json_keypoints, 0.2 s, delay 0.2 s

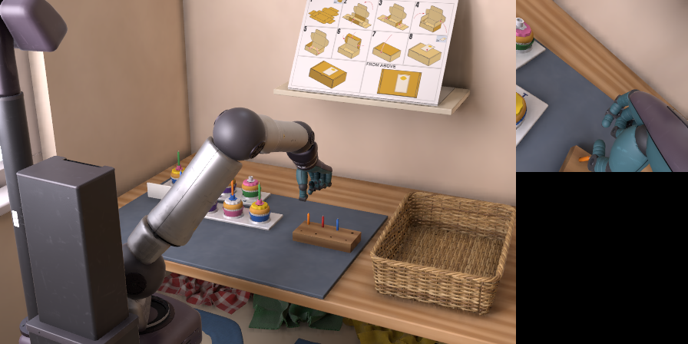R 621 -116 95, 1 0 -100, 100 6 1, 9, tips 18 30 107, 18 64 107, 7 43 74, -10 40 66, -21 39 60. Camera -892 -821 830, 81 46 -37, 49 -87 -2
{"arm": {"points": [619.8, -116.8, 215.5, 606.7, -117.1, 95.3, 635.8, -115.4, 95.7], "thumb": [17.8, 29.7, 106.6], "index": [18.0, 64.4, 107.4], "middle": [6.5, 43.2, 73.9], "ring": [-9.8, 39.8, 65.7], "little": [-21.3, 39.4, 59.9]}}

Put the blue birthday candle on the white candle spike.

{"arm": {"points": [603.4, -204.6, 191.4, 589.2, -205.4, 71.4, 618.5, -203.6, 71.5], "thumb": [18.0, 29.6, 106.5], "index": [18.0, 63.7, 107.3], "middle": [6.5, 43.5, 73.6], "ring": [-9.8, 39.7, 65.6], "little": [-21.2, 39.5, 59.9]}}
